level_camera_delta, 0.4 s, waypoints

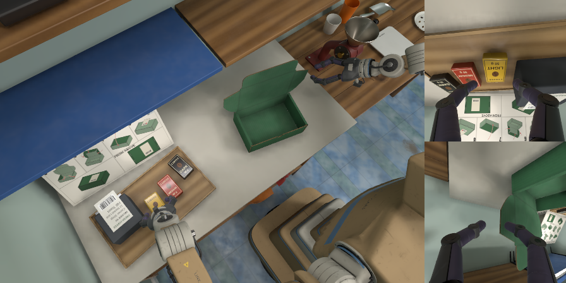R 376 847 617, -74 59 34, -42 0 -91, 34, tips 0 -25 146, 0 25 146. L -179 948 151, -31 87 38, -78 1 -63, 64, tips 0 40 146, 0 -41 147. Base. Camera 1874, 0 93 38, 100 0 0

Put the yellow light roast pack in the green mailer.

R501500500500500500501t500500500i500500500 L499505498501499501502t500502501i500500500 B500500500
